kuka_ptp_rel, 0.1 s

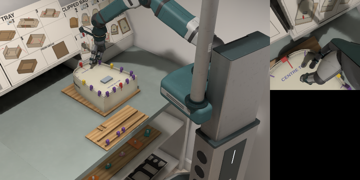R joints -18 58 72 49 76, 626 227 913, -31 51 -80, 43 -68 -60, 15, tips 21 8 125, 20 38 111, 5 39 61. Torso joints 718. Base. Camera -830 993 1979, 65 -46 -60, -57 -82 1

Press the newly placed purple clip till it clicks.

PTP_REL {A1 0.00, A2 -0.05, A3 0.07, A4 -0.03, A5 0.00}
GRIP(16.5)
SET_thumb({thumb_x 0.1, thumb_y -1.2, thumb_z 0.0})
SET_middle({middle_x -0.6, middle_y -4.0, middle_z -3.9})
